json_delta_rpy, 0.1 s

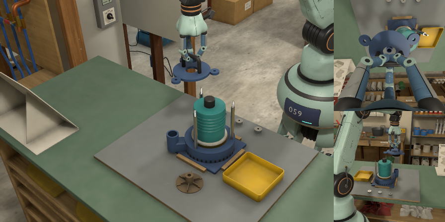R 474 -216 1197, 0 0 -100, 54 84 0, 0, tips 0 -7 146, 4 3 146, -7 5 146. Camera 1331 507 1802, -58 -57 -58, -67 74 -6

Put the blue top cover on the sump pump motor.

{"arm": {"position": {"x": 3.0, "y": 21.1, "z": -6.9}, "rotation": {"roll": -0.1, "pitch": 0.0, "yaw": -0.5}, "grip": 0.06}}
